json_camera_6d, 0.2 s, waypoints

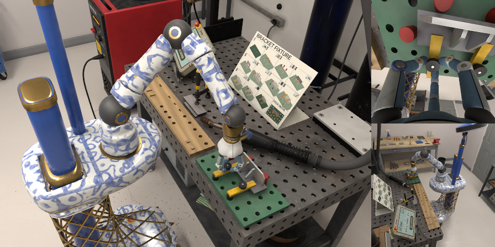R 157 162 1275, -1 74 67, 9 67 -74, 23, tips 0 -21 147, 16 12 147, -13 12 146. Base. Camera 1031, 0 -75 -66
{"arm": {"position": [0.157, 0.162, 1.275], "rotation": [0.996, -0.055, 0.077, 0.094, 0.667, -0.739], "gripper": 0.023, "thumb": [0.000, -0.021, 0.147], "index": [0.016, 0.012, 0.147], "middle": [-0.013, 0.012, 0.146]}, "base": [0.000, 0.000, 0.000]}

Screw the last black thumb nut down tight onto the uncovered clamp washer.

{"arm": {"position": [0.157, 0.160, 1.275], "rotation": [0.989, -0.090, 0.115, 0.146, 0.663, -0.734], "gripper": 0.024, "thumb": [0.000, -0.021, 0.146], "index": [0.017, 0.013, 0.147], "middle": [-0.015, 0.012, 0.146]}, "base": [0.000, 0.000, 0.000]}
